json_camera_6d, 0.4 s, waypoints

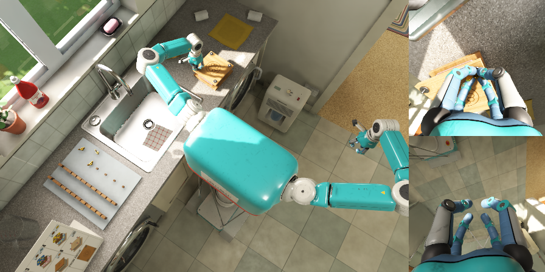R 700 44 1256, 3 35 94, 99 12 -7, 26, tips 0 -20 123, 20 0 123, 0 20 123, -20 0 123. L -46 -400 1596, 3 35 94, -95 -27 13, 9, tips 0 9 122, 10 0 124, 0 -13 123, -11 0 123. Base. Camera 1438, -3 -35 -93
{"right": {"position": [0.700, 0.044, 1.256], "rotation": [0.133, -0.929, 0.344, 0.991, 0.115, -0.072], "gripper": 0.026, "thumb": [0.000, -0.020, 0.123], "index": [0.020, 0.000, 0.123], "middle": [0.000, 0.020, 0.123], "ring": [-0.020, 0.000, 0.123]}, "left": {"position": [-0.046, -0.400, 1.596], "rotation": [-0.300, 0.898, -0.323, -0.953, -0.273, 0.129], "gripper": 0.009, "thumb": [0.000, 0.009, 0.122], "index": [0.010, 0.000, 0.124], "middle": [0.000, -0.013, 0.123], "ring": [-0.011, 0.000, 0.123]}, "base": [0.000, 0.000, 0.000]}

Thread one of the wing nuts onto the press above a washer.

{"right": {"position": [0.700, 0.044, 1.256], "rotation": [0.133, -0.930, 0.344, 0.991, 0.115, -0.072], "gripper": 0.027, "thumb": [0.000, -0.020, 0.123], "index": [0.020, 0.000, 0.123], "middle": [0.000, 0.020, 0.123], "ring": [-0.020, 0.000, 0.123]}, "left": {"position": [-0.045, -0.399, 1.597], "rotation": [-0.879, 0.455, -0.145, -0.476, -0.821, 0.315], "gripper": 0.000, "thumb": [0.000, -0.001, 0.116], "index": [-0.012, -0.006, 0.110], "middle": [-0.001, 0.013, 0.105], "ring": [0.012, -0.006, 0.108]}, "base": [0.000, 0.000, 0.000]}
